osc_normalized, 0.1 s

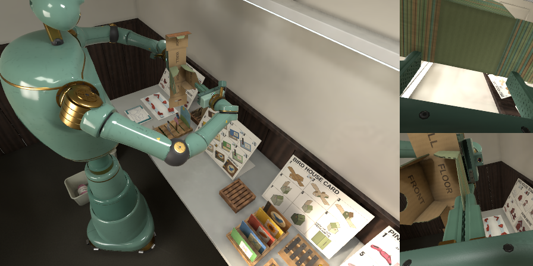R 492 -111 1364, -13 99 1, 99 13 1, 1. L 466 24 1372, 2 -100 0, 1 0 -100, 110. Base. Camera 59 -878 1981, 36 59 -72, 89 -46 6

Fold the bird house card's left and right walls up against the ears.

[0.002, -0.001, 0.002, 0.000, 0.000, 0.000, 1.00, 0.004, -0.044, -0.001, 0.000, 0.000, 0.000, -0.99, 0.000, 0.000, 0.000]
